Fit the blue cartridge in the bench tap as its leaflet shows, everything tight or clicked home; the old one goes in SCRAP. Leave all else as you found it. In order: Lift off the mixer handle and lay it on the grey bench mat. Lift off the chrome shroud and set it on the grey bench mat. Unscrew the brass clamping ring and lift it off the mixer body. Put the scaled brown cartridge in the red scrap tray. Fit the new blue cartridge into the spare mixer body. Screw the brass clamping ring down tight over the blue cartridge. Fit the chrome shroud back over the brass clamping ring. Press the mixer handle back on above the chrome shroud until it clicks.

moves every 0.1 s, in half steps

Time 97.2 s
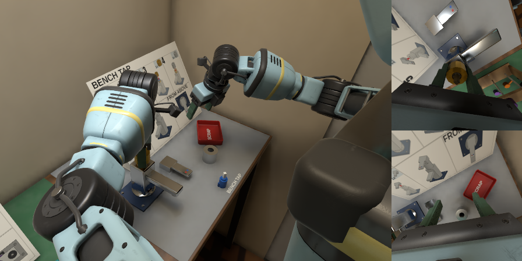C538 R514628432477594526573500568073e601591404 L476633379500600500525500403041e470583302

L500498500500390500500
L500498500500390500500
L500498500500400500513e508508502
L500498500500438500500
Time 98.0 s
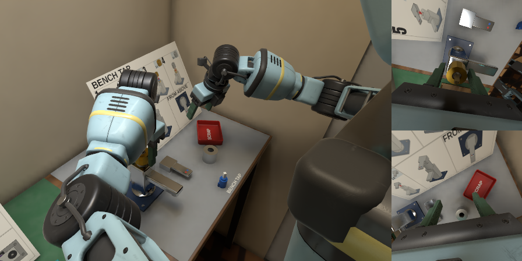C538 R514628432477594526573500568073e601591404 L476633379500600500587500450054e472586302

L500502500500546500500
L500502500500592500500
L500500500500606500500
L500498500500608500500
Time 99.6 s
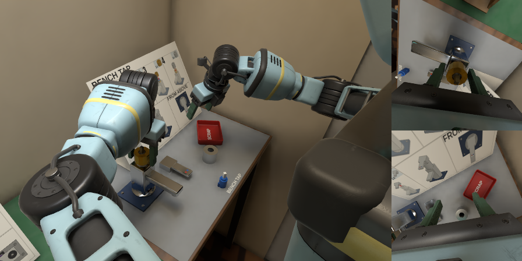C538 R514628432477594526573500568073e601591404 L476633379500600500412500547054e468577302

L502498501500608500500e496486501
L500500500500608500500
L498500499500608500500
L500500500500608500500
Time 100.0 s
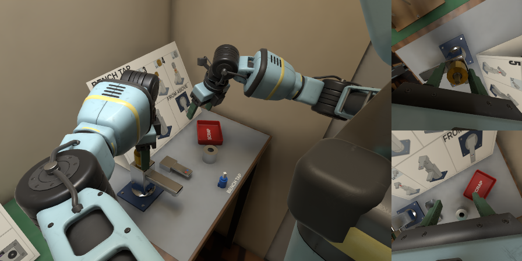C538 R514628432477594526573500568073e601591404 L476633379500600500474500597054e467575302

L500498500500608500500
L500500500499608498500e498488501
L500500500499608498500
L500500500500608500500
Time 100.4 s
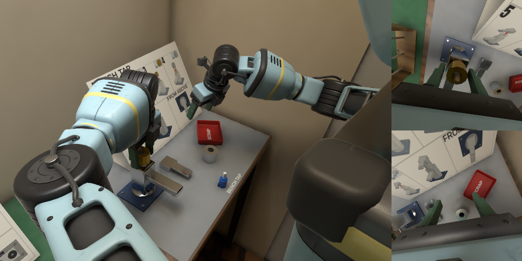C538 R514628432477594526573500568073e601591404 L476633379500600500553500585054e467573303

L500500500502610501500
L500500500500610500500
L500500500498608499500e501488502
L500500500501600498500
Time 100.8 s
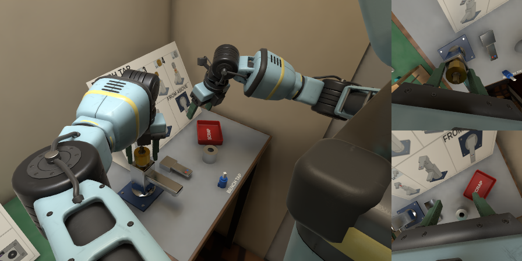C538 R514628432477594526573500568073e601591404 L476633379500600500598500519054e466572303

L500500500501564498500
hold
hold
L499500502500500500460
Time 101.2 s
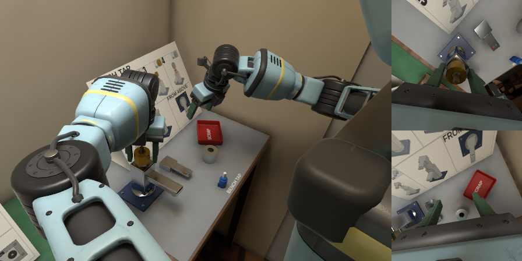C538 R514628432477594526573500568073e601591404 L476633379500600500600500500054e466571303

L500500500500500500460
L500500500500500500460
L502500501500500500460
hold
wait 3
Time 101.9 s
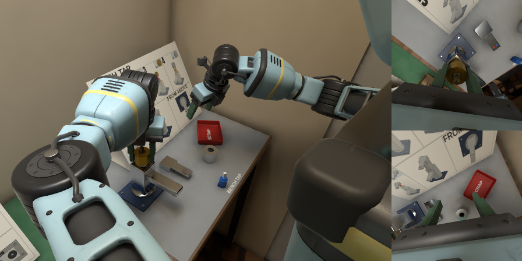C538 R514628432477594526573500568073e601591404 L476633379500600500600500500041e466571303

L502500501500454500500
L502500501500408500500
L502500501500392500500
L502500501499390502500e500500500
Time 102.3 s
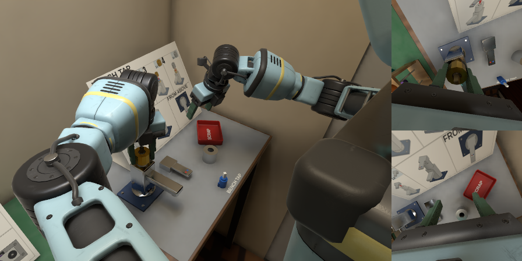C538 R514628432477594526573500568073e601591404 L476633379501600500586500552040e466573303

L502500501499390502500
L500500500499392502500
L500500500499392502500
L500500500499390502500
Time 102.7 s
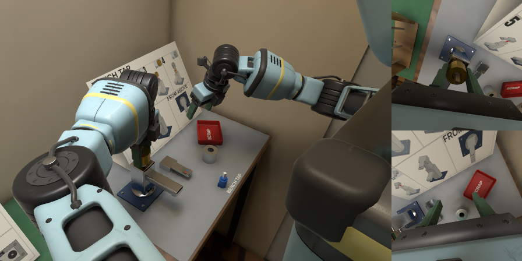C538 R514628432477594526573500568073e601591404 L476633379501600500520500598040e466574302

L500500500499390502500e504502499
L500498500499390502500
L500498500499392502500
L501498498499392502500
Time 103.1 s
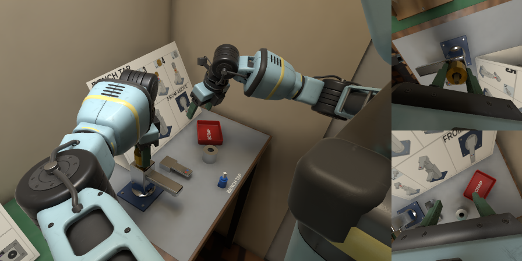C538 R514628432477594526573500568073e601591404 L476633380500600500442500581040e467575302

L501498498499392502500
L501498498499392502500e502504501
L501498498499390502500
L501498498499390502500
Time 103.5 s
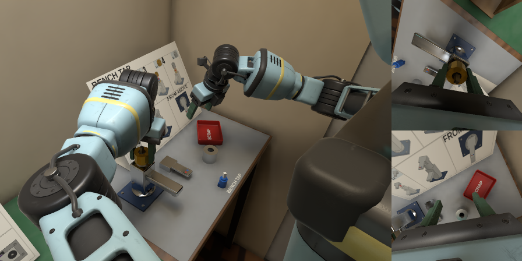C538 R514628432477594526573500568073e601591404 L476633380501600500401500512040e468577302

L501498498499392502500
L501498498499392502500e504506501
L501498498499392502500
L501498498499390502500
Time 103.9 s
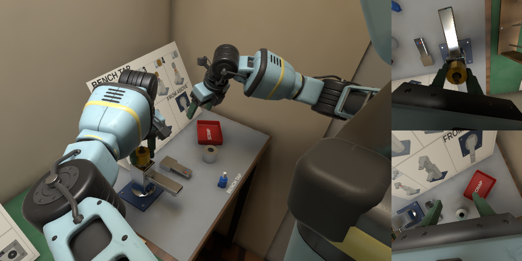C538 R514628432477594526573500568073e601591404 L476633380501600501423501436040e468579302

L502498499499390502500
L502498499499392502500e505506504
L502498499499392502500
L502498499500392500500
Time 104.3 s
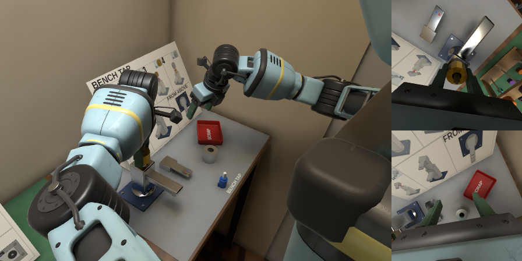C538 R514628432477594526573500568073e601591404 L476633379500600500495500400040e470582302

L502498501500392500500
L502498501500392500500
L502498501500392500500e508508502
L502498501500398500514
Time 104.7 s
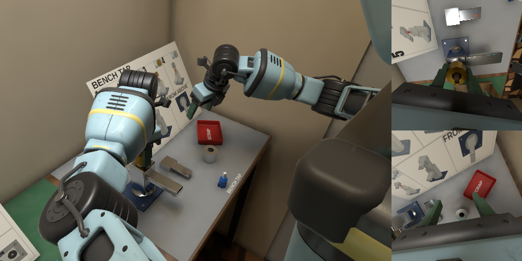C538 R514628432477594526573500568073e601591404 L476633379500600500570500428040e472585302

L502498501500436500500
hold
hold
hold
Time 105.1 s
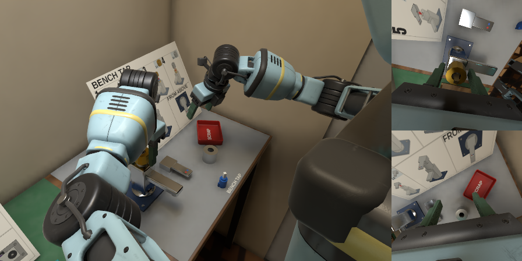C538 R514628432477594526573500568073e601591404 L477633379500600500587500450054e472585302

hold
L498500499500538500500
L500500500500578500500
L500500500500592500500
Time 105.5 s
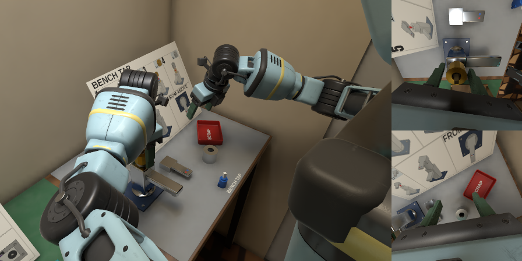C538 R514628432477594526573500568073e601591404 L476633379500600500563500422054e472585302

L500500500500592500500e490484499
L500500500500592500500
L500498500500592500500
L500500500498592499500
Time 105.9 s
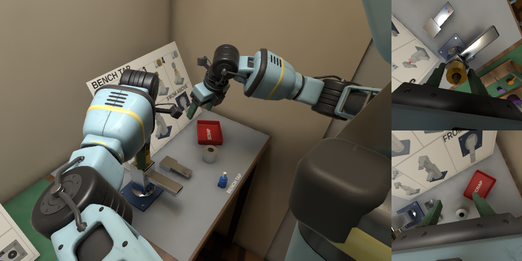C538 R514628432477594526573500568073e601591404 L476633379500600500498500400054e470582302

L500500500498592499500
L500500500500592500500
L498500499500590500500
L500500500498590499500e492484500
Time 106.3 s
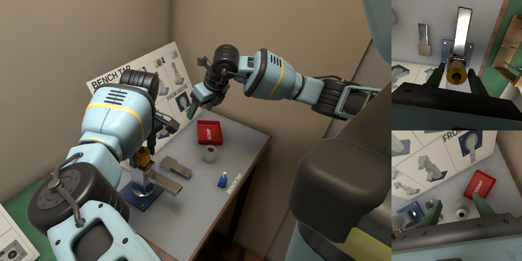C538 R514628432477594526573500568073e601591404 L476633379500600500434500424054e469580302

L500500500498586499500
L500500500501554498500
L500498500501518498500
L500500500500502500500
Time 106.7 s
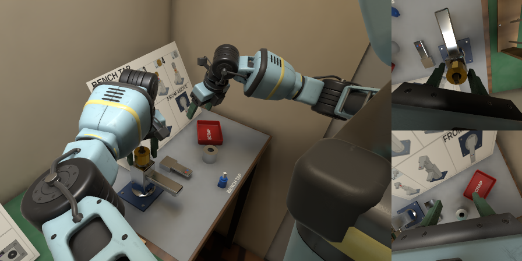C538 R514628432477594526573500568073e601591404 L476633379500600500414500450054e468578302

L502500501500500500460
L502500501500500500460
L500500500500500500460
L500500500500500500490
L500500500500500500490
L500500500500500500490
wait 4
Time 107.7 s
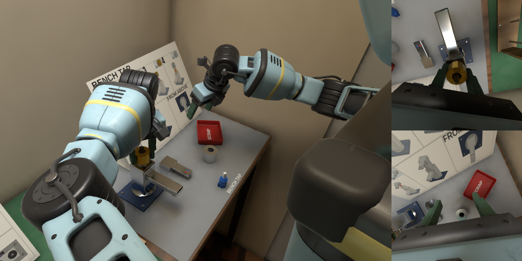C538 R514628432477594526573500568073e601591404 L476633379500600500413500450041e468578302

L500498500500460500500
L500498500500422500500
L500496500500408500500
L500496500500408500500
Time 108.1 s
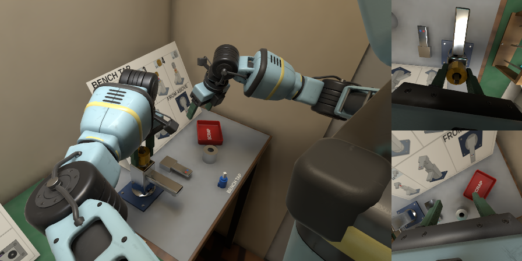C538 R514628432477594526573500568073e601591404 L476633379500600500445500417041e469580302

L500494500499408502500e504502501
L500492500499408502500
L500492500499408502500
L500492500499408502500
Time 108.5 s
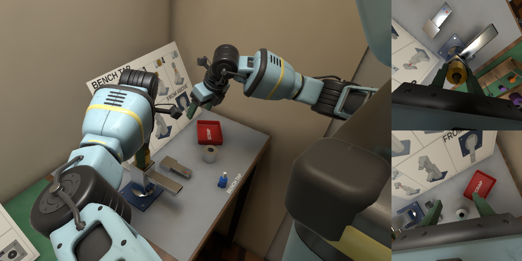C538 R514628432477594526573500568073e601591404 L476633379500600500511500401041e470582302

L500492500499408502500
L500492500500408500500e506502502
L500492500500408500500e504502501
L500492500500414500500e506504502
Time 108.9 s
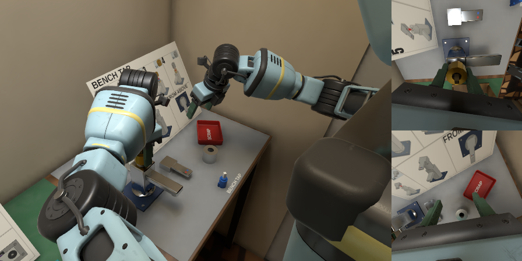C538 R514628433477594526573500568073e601591404 L476633379500600500573499431041e471584302

L500492500500446500500
hold
L501506498499498502500
hold
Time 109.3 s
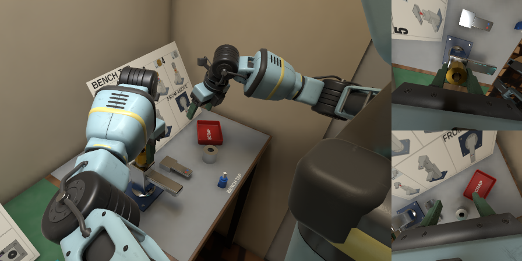C538 R514629432477594526573500568073e601591404 L476632380500600500587500450041e472585302

L501500498500500500500
L501496498
L500480500
L500460500
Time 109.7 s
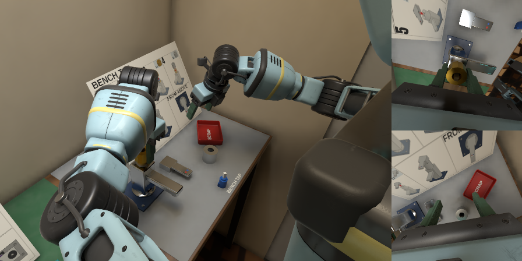C538 R514628432477594526573500568073e601591404 L476630379500600500587500451041e472584302

L500446500
L497442495
L486442475503504503500
L472452451507508506500
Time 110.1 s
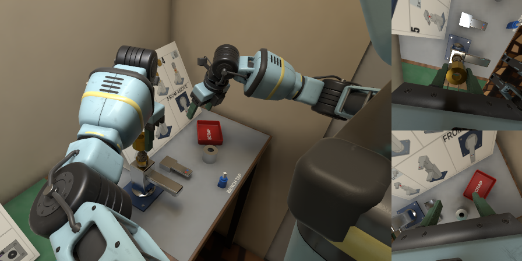C538 R514628432477594526573500568073e601591404 L475618377499600501586502449041e468581301

L459468431510510509500e436514431
R497498495500500500460 L454482419510512509500e434518416
R483490472500496500500 L453488415510514509500e440520409
R467482447500490500500 L453490415509514511500e447516405
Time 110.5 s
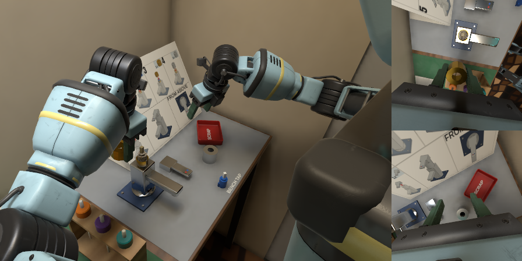C538 R513628430477594525573500569056e600591404 L466613361492599510581512443041e454584284

R453476429500488500500 L453490415509514511500e452510402
R446474419500486500500 L452490412509514511500
R443474414500484500500 L453490415509512511500
R445472414500484500500 L456490419509512513500
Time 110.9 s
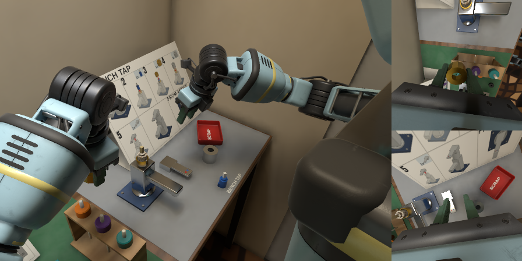C538 R501622413474594523565500576033e590591402 L455610342485597519573524436041e445586262

R445472414500486500500 L462490434508510510500
R445474414499486502500 L472492451506506508500
R443478414499486502500 L485496473503504505500
R444484416500490500500
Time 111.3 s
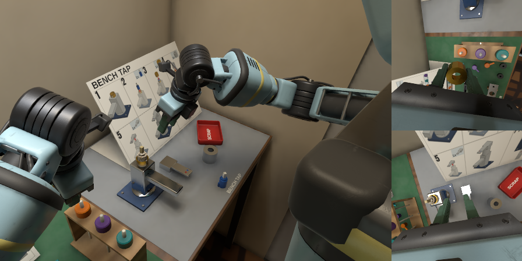C538 R489617394471594520556500583033e576590397 L449609331480595525568532434041e442586248

R448496424 L500500500
R451508435500498500500
R464522459
R474532482
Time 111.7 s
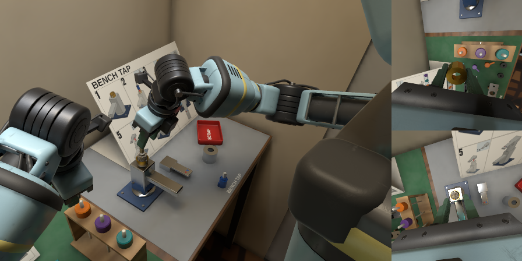C538 R478618381471594519554500584033e565590390 L448609331480595525568532434041e442586248

R482538497
R488536505
R495520505
hold
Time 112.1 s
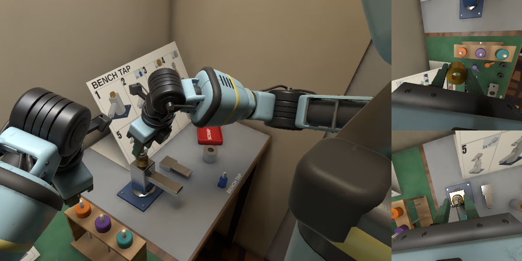C538 R475625381471594519554500584033e564592388 L449609331480595525568531434041e442586248

hold
R500500500500500500468
hold
hold
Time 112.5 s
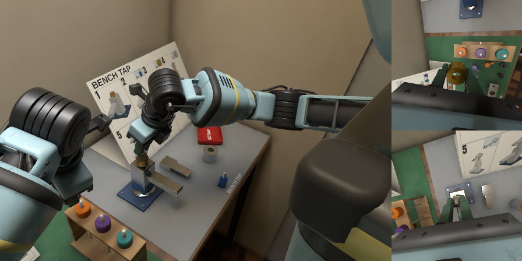C538 R475625381471594519554500584010e564592388 L449609331480595525568532434041e442586248

hold
hold
hold
R500478500
R502458501
